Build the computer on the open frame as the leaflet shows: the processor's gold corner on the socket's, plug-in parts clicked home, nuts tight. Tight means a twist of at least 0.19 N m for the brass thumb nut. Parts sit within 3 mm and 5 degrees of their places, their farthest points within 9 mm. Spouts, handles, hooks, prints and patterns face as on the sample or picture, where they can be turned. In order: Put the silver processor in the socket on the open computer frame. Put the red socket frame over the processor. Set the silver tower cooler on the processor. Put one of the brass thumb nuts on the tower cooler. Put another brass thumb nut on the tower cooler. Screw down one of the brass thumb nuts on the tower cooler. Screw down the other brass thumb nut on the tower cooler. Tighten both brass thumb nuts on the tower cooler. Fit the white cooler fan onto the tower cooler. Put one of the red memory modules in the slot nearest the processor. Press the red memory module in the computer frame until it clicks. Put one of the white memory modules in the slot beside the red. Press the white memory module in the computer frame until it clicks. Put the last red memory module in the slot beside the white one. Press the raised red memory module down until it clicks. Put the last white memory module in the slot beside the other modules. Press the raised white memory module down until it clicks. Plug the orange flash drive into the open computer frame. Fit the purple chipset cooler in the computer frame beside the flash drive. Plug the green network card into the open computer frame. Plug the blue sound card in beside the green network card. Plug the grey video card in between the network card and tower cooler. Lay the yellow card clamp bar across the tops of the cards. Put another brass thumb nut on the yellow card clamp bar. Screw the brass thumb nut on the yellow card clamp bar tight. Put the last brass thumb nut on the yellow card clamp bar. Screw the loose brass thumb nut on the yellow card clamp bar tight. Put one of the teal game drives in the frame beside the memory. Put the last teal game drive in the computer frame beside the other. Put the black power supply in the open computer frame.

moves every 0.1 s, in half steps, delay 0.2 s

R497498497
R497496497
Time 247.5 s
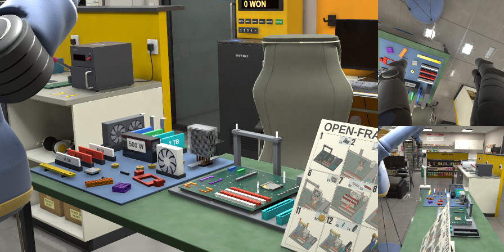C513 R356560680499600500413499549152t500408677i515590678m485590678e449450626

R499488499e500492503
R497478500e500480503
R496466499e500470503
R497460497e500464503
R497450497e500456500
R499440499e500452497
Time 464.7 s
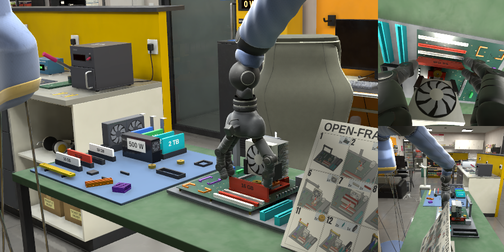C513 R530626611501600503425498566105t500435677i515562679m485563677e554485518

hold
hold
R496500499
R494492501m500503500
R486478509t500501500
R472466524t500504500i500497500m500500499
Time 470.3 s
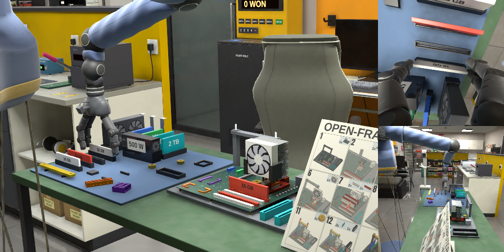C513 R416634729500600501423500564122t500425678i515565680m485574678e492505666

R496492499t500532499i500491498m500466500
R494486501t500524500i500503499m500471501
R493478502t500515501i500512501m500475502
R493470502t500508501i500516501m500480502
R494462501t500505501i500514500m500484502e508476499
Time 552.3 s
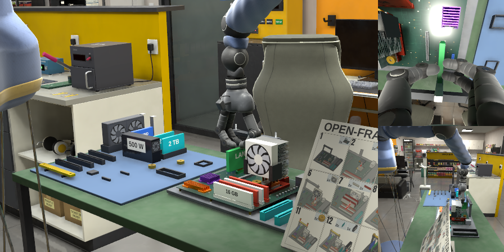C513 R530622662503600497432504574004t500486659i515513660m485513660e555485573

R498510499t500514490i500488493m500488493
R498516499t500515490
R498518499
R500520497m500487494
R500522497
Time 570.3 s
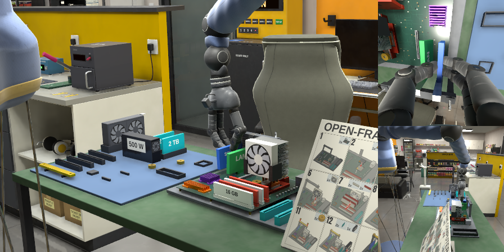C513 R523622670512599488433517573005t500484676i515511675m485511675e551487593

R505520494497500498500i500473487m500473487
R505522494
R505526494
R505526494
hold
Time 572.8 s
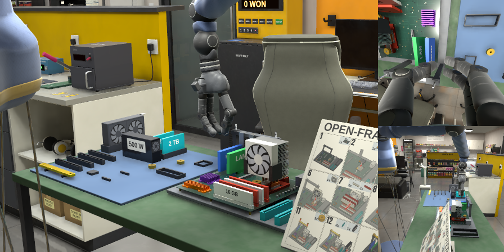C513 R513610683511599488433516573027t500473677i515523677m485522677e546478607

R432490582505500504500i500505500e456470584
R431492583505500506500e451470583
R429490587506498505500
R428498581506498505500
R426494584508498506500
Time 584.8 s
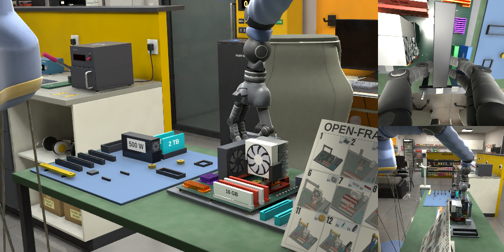C513 R537615652491599504433491573029t500473676i515525678m485524678e557481552

R496498499
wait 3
R497502498500500500500t500537482i500467485m500468486
R495506496503500500500t500538481m500467485
R494510495
R495514494503500500500m500467486
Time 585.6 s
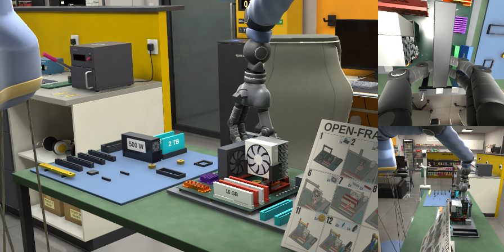C513 R537615652492600505432491573029t500473676i515524678m485524677e557482552

R494518495503500500500
R492524494503500500500t500539480i500468486
R490528493503500500500
R492530491503498500500
R492530494
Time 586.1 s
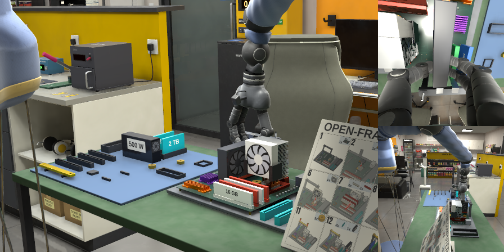C513 R537616652493599507433490573029t500473675i515524677m485524677e557482551

R492528494
R492518497496500502500
R496508499493500502500
R496498502495500504500
R496488502495500504500
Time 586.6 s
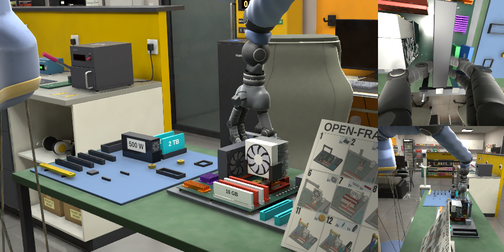C513 R537616652493599507432490573029t500473675i515524677m485524677e557482550

R497486500
hold
Re501492508
hold
hold
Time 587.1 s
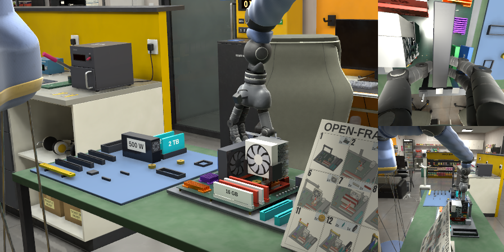C513 R537616652491599505432490573029t500472675i515524677m485524677e557482552

R497490500t500531487i500476491m500476491
Rt500511497i500492498m500491498
Rt500499500i500501500m500501500
R497492500t500498500i500502500m500502500
Rt500498499i500503499m500502499
Rt500500499
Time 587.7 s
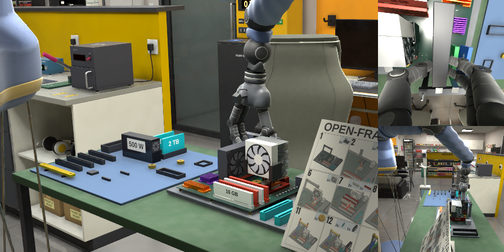C513 R536615652491599505432490573034t500469676i515525678m485525678e557481552

R498494499m500501500
R498478499
R498456499
R497440498
R497436498i500502500m500502500
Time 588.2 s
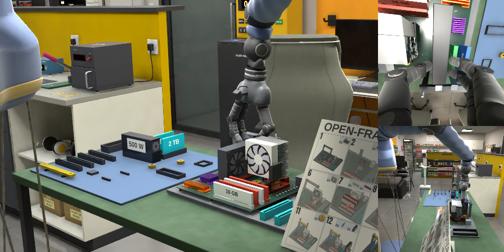C513 R537611652491599505433490573036t500468675i515527677m485527677e557480551

R497444498t500501501i500503501m500503501
R497456500t500500501m500504501
R496476499
Ri500501500
Rt500499500
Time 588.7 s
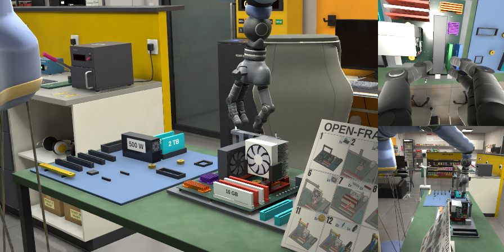C513 R537599652491599505433490573038t500469676i515530678m485530678e557478548

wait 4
R497496498
hold
hold
hold
Rt500497502i500503501m500504501
Rt500483505i500517504m500518504
Rt500467506i500539505m500537505
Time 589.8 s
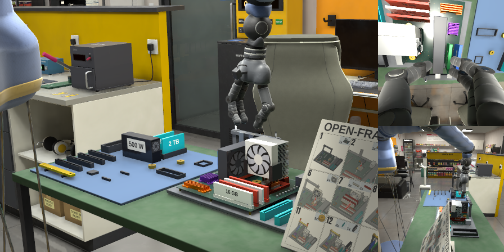C513 R536599652491599504433490573040t500468676i515531678m485531678e557478547

Rt500453501i500545501m500550500
Rt500459496i500541496m500537497
Rt500476495i500525495m500524495
Rt500488496
Rm500506498
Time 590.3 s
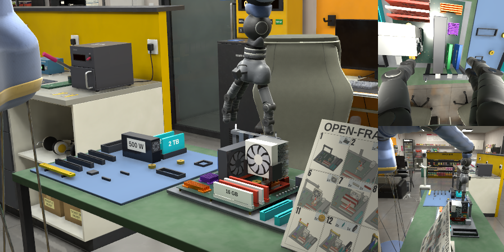C513 R536599652491599504433490573145t500416679i515583681m485583681e557478547

Rm500502499
R494488498501498498500t500507499i500492499m500493499
R487474501501494498500t500512500i500489500m500488500
R472466504500492500500t500511499i500490499m500490499e498488509
R453468510498490499500t500509499i500490499m500490499e501486523
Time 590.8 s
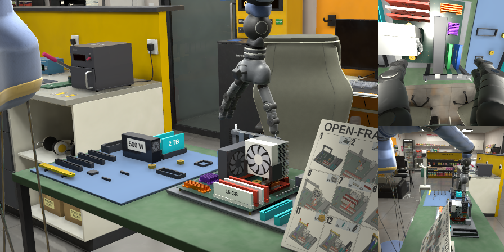C513 R536597652491599505432490572149t500413677i515584679m485585679e557477547

R438476514498486499500t500507500i500489500m500489500e500488534
R428486517498484499500t500506500i500488500m500488500
R423494518500482500500t500506500i500488500m500488500
R421500516500480500500t500507500i500489500m500489500
R421504516500480500500t500507500i500488500m500488500
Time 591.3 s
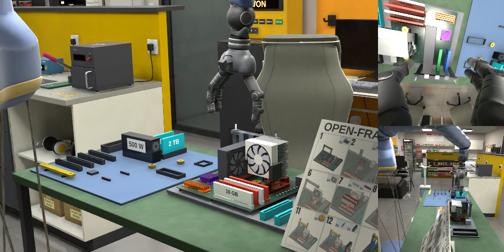C513 R524592655491600503425491565120t500426677i515569678m485569678e557474553

R421506514500480500500t500508500i500488500m500488500e494496555
R421508516500480500500t500509500i500488500m500488500
R421508516500478500500t500509500i500488494m500488494
R422514515498478499500t500509500i500488488m500488488
R425510517501478498500t500509500i500487483m500487483e487504562
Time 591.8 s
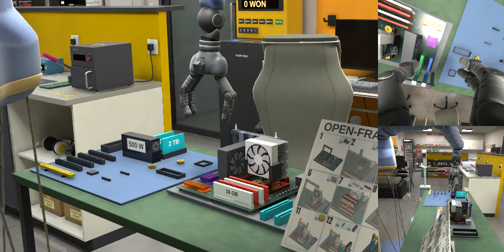C513 R504593660492600502414492550090t500438677i515551678m485551678e556473568

R423512518501476498500t500510499i500489488m500489488e486500567
R424512516501476498500t500512492i500490494m500490494
R423510518500476500500t500512486i500491498m500491498
R423516518500476500500t500512484i500494499m500494499
R423516518501474498500t500511490i500496500m500496500e475506574
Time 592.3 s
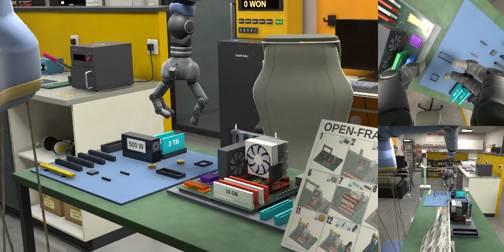C513 R485597665493600500405494531055t500453675i515531661m485531661e553474587

R426516520501474498500t500508495i500498500m500498500
R426518520501476498500t500506499
R427524518501476498500t500505500
R429526519501474498500t500505500
R429528522500474500500t500503500e461516573
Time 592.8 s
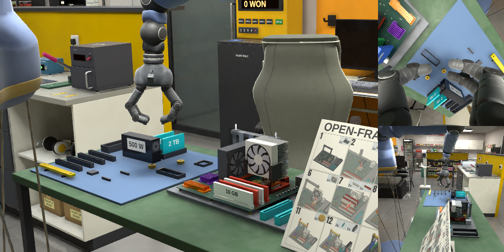C513 R464603671495600499400495507031t500471659i515524660m485524660e543478612

R431528523500476500500
R432528522501476498500
R430528521501476498500
R429528519503476500500
R429528519503476500500e453522560
